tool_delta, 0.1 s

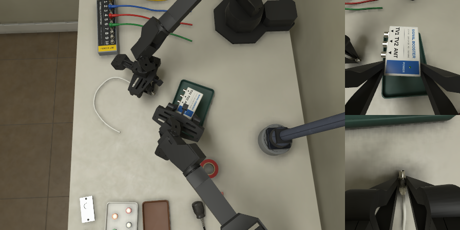R -76 941 332, 7 97 -22, -44 -17 -88, 11. L 43 871 237, 24 79 56, 89 5 -46, 54. Camera 955, 0 97 25, 100 0 0

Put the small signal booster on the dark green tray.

R500500500500500500490 L500500500500500500490
